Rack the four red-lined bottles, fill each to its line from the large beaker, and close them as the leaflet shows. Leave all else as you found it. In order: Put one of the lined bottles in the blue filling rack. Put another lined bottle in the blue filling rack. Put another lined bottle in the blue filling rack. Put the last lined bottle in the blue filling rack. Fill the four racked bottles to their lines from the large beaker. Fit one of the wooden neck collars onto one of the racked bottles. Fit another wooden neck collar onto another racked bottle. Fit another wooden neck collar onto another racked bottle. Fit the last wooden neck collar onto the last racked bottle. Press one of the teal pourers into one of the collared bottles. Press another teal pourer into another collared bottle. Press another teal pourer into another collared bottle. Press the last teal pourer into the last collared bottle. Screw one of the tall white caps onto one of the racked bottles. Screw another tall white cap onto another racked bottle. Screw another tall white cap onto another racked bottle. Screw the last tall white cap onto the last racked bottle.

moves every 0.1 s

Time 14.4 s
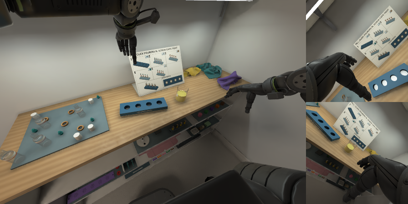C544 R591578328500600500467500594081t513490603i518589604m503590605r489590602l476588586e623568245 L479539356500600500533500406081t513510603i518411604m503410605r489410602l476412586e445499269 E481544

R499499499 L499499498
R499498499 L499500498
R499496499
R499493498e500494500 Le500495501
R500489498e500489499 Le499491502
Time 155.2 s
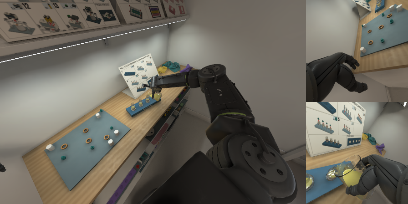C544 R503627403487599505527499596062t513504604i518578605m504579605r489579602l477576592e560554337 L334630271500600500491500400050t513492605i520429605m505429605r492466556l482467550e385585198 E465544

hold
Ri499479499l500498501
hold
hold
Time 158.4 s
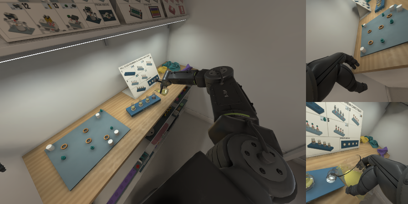C544 R517625416481598505517499599062t514504604i517578605m504579605r489579602l477575592e566555335 L334630271500600500491500400050t513492605i520429605m505429605r492466556l482467550e384585198 E465544

R499498498499500496500
R498498498499500493500
R496499498499500489500
R496499498499499488500t501541490i500478499l499500500
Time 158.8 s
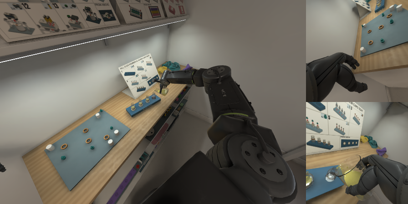C544 R517625416486599504517499599062t514504604i517578605m504579605r489579602l477575592e564554335 L334630271500600500491500400050t513492605i520429605m505429605r492466556l482467550e384585198 E465544

R496499498498499487500
R496498498498500488500
R497497498498500489500
R497497498499500491500
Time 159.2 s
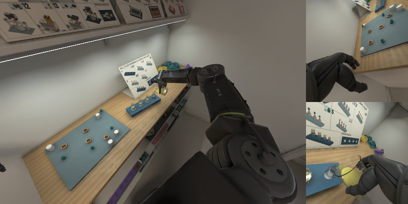C544 R516625416499600502516499599062t514504604i518578605m504579605r489579602l476575592e559554337 L334630271500600500491500400050t513492605i520429605m505429605r492466556l482467550e385585198 E465544

R498496499499500493500
R498497499500500494500
R499497499500500495500
R499497499500500496500
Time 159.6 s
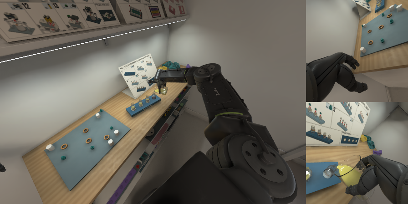C544 R516624416507600501516498599062t514504604i518578605m504579605r489579602l476575592e556553337 L334630271500600500491500400050t513492605i520429605m505429605r492466556l482467550e385585198 E465544

hold
R500497499499500498500
R500498499
R500498499500500499500
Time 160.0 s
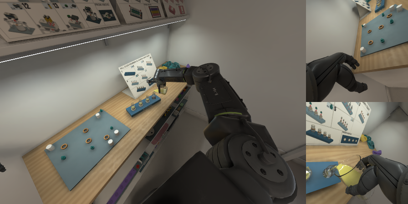C544 R515624416509600500516498599062t514504604i518578605m504579605r489579602l476575592e554553338 L334630271500600500491500400050t513492605i520429605m505429605r492466556l482467550e385585198 E465544

R500498499500500499500
hold
R500498499500500499500
R500498499500500499500
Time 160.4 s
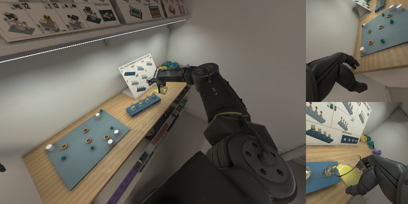C544 R515624416510600500516498599062t514504604i518578605m504579605r489579602l476575592e554553338 L334630271500600500491500400050t513492605i520429605m505429605r492466556l482467550e385585198 E465544

Rt500541490l501501500
R500499498500500499500
R501499498500500499500
hold
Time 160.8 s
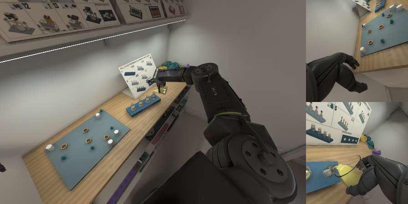C544 R515624416511599500516498599062t513504604i518578605m504579605r489579602l477576591e553553338 L334630271500600500491500400050t513492605i520429605m505429605r492466556l482467550e385585198 E465544

R500498499500500499500
R500498499500500498500
hold
R500498499
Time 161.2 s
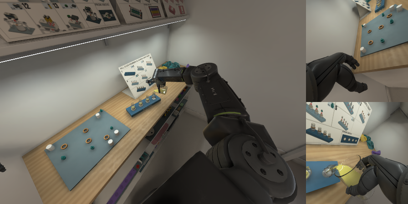C544 R515624416513599500516498599062t513504604i518578605m504579605r489579602l477576591e553553338 L334630271500600500491500400050t513492605i520429605m505429605r492466556l482467550e385585198 E465544

R500498499500500499500i500479499l499499500
hold
R500498499500500499500
Rl500498501
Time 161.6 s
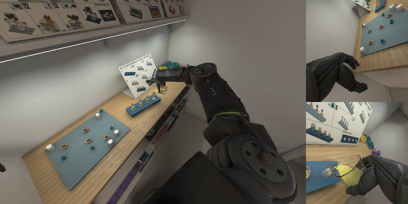C544 R515623416513599500516498599062t513504604i518578605m504579605r489579602l476575591e552553338 L334630271500600500491500400050t513492605i520429605m505429605r492466556l482467550e385585198 E465544

R501498499500500499500
R501498499500500499500
Rt502541490r500493501l501500500
R500498499500500499500
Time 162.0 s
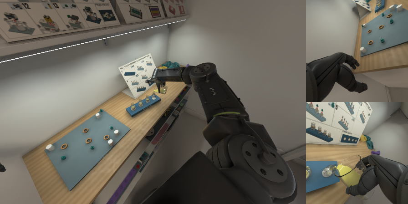C544 R515623416514599500516498599062t513504604i518578605m504579605r489579602l477575592e552553338 L334630271500600500491500400050t513492605i520429605m505429605r492466556l482467550e385585198 E465544

R500498499500500498500
Ri499479499r500494500
hold
R500499498500500499500
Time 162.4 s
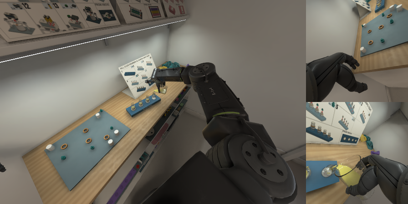C544 R515623416516599500516498599062t513504604i518578605m504579605r489579602l477575592e551553338 L334631271500600500491500400050t513492605i520429605m505429605r492466556l482467550e385585198 E465544

hold
hold
hold
hold
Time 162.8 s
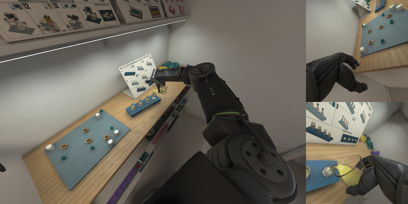C544 R515623416516599499516498599062t513504604i518578605m504579605r489579602l477575592e551553338 L334630271500600500491500400050t513492605i520429605m505429605r492466556l482467550e385585198 E465544

hold
hold
hold
hold
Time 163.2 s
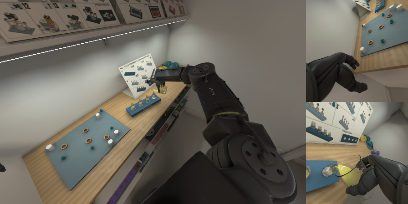C544 R515623416516599499516498599062t513504604i518578605m504579605r489579602l477575592e551553338 L334630271500600500491500400050t513492605i520429605m505429605r492466556l482467550e385585198 E465544

hold
hold
hold
hold
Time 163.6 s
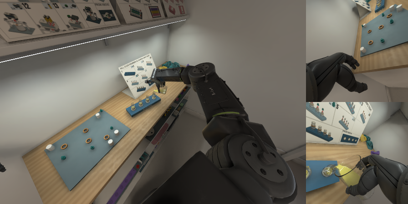C544 R515623416516599499516498599062t513504604i518578605m504579605r489579602l477575592e551553338 L334630271500600500491500400050t513492605i520429605m505429605r492466556l482467550e385585198 E465544

R501498499500500499500
R500498499
R500498499500500498500l499500500
hold
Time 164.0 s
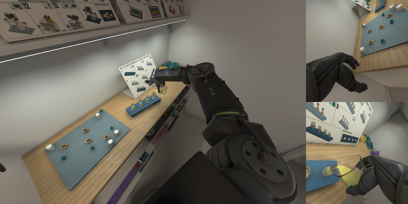C544 R515623416518598499516498599062t513504604i518578605m504579605r489579602l477575592e550553338 L334630271500600500491500400050t513492605i520429605m505429605r492466556l482467550e385585198 E465544

hold
hold
hold
hold
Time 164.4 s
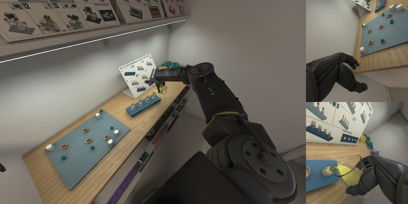C544 R515623416518598499516498599062t513504604i518578605m504579605r489579602l476575592e550553338 L334630271500600500491500400050t513492605i520429605m505429605r492466556l482467550e385585198 E465544

hold
hold
hold
hold
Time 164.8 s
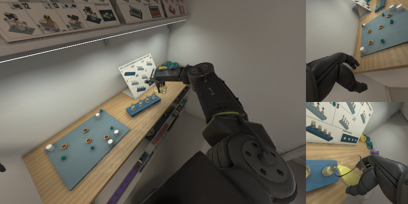C544 R515623416518598499516498599062t513504604i518578605m504579605r489579602l476575592e550553338 L334630271500600500491500400050t513492605i520429605m505429605r492466556l482467550e385585198 E465544

hold
hold
hold
hold
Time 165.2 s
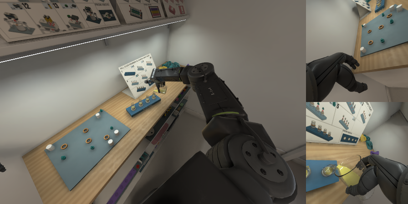C544 R515623416518598499516498599062t513504604i518578605m504579605r489579602l476575592e550553338 L334630271500600500491500400050t513492605i520429605m505429605r492466556l482467550e385585198 E465544

hold
R500498499
hold
hold
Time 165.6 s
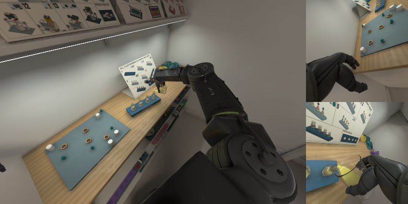C544 R514623416518598499516498599062t513504604i518578605m504579605r489579602l476575592e550553338 L334630271500600500491500400050t513492605i520429605m505429605r492466556l482467550e385585198 E465544

R501498499500500499500
hold
hold
hold
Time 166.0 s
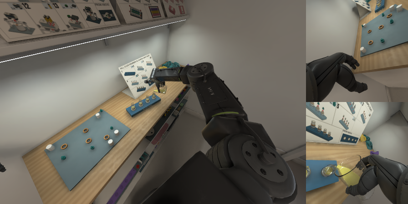C544 R515623416519598499516498599062t513504604i518578605m504579605r489579602l476575592e549553338 L334630271500600500491500400050t513492605i520429605m505429605r492466556l482467550e385585198 E465544

hold
hold
hold
Ri500478499r501494500l501501500
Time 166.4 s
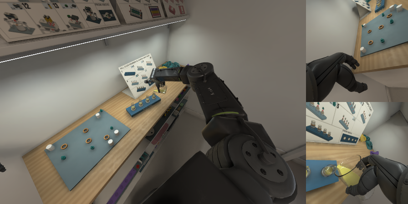C544 R515623416519598499516498599062t513504604i518578605m504579605r489579602l476575592e549553338 L334630271500600500491500400050t513492605i520429605m505429605r492466556l482467550e385585198 E465544

hold
hold
Rl500498501
R500499498499500499500
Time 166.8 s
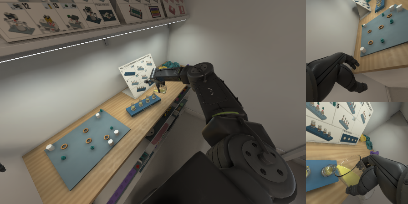C544 R515623416519598499516498599062t513504604i518578605m504579605r490579602l477575592e549553338 L334630271500600500491500400050t513492605i520429605m505429605r492466556l482467550e385585198 E465544

hold
hold
R500498499
hold
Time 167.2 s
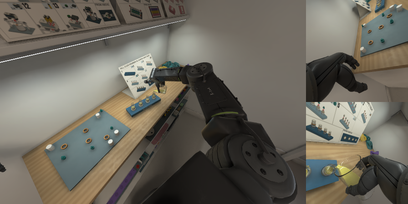C544 R514623416520598498516498599062t514504604i518578605m504579605r490579602l477575592e549553338 L334631271500600500491500400050t513492605i520429605m505429605r492466556l482467550e385585198 E465544

hold
hold
R500499499500500499500
Rl501500500
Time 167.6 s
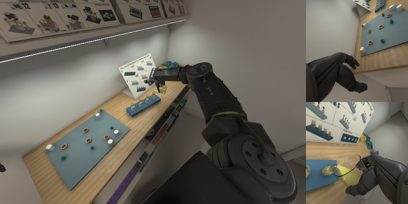C544 R514622416520598498516498599062t514504604i518578605m504579605r490579602l477575592e549553339 L334630271500600500491500400050t513492605i520429605m505429605r492466556l482467550e385585198 E465544

hold
hold
R503500498501500504500
R505502498502500509500
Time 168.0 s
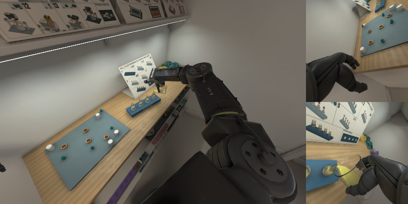C544 R514623416519598499516498599062t513504604i518578605m504579605r490579602l477575592e548553339 L334631271500600500491500400050t513492605i520429605m505429605r492466556l482467550e385585198 E465544

R507503498502500513500e519499498 Le500500503
R508504498502500514500
R506503498502500511500
hold
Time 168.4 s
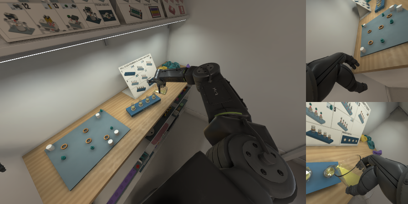C544 R515624416506600501516498599062t513504604i518578605m504579605r490579602l477575592e555553338 L334630271500600500491500400050t513492605i520429605m505429605r492466556l482467550e384585198 E465544

hold
hold
hold
hold
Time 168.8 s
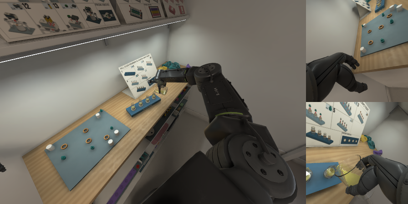C544 R516625416505600501516498599062t513504604i518578605m504579605r490579602l477575592e556553337 L334631271500600500491500400050t513492605i520429605m505429605r492466556l482467550e385585198 E465544

hold
hold
hold
hold
